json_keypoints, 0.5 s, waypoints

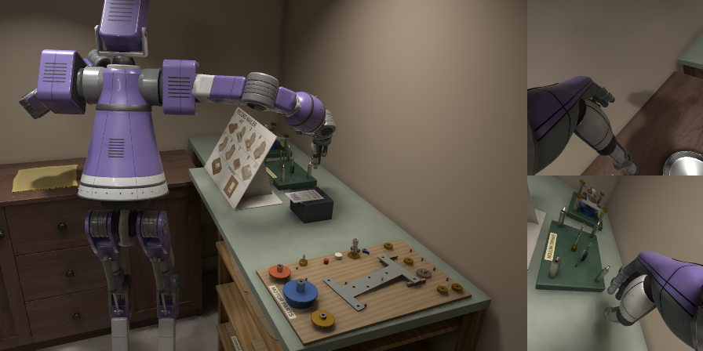R 84 -664 140, 6 -1 -100, 98 -21 6, 21, tips 15 29 124, 24 65 125, 6 64 125, -10 40 66. L 496 175 245, 0 0 -100, -100 0 0, 96, tips 15 12 123, 21 -106 124, 4 -106 125, -13 -107 122. Base. Camera -1408 -377 725, 92 -6 -39, -5 -100 4
{"right": {"points": [76.7, -662.8, 260.0, 63.9, -659.6, 139.0, 103.7, -668.1, 141.4], "thumb": [14.8, 28.9, 124.4], "index": [24.0, 64.9, 125.1], "middle": [5.9, 64.4, 125.3], "ring": [-10.2, 40.1, 65.8]}, "left": {"points": [495.8, 175.3, 364.6, 437.8, 175.1, 244.6, 553.8, 175.1, 244.6], "thumb": [15.0, 12.0, 123.1], "index": [21.1, -105.7, 124.2], "middle": [4.0, -106.2, 125.3], "ring": [-12.6, -106.9, 121.5]}, "base": [0.0, 0.0, 0.000]}

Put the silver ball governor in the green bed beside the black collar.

{"right": {"points": [-72.1, -742.4, 243.3, -84.2, -735.9, 122.4, -48.7, -755.9, 124.6], "thumb": [14.9, 29.0, 124.4], "index": [23.9, 64.2, 125.0], "middle": [5.9, 63.7, 125.3], "ring": [-10.2, 40.5, 65.1]}, "left": {"points": [495.7, 174.9, 364.6, 437.6, 174.9, 244.6, 553.6, 174.9, 244.6]}, "base": [-0.2, 0.0, 0.000]}
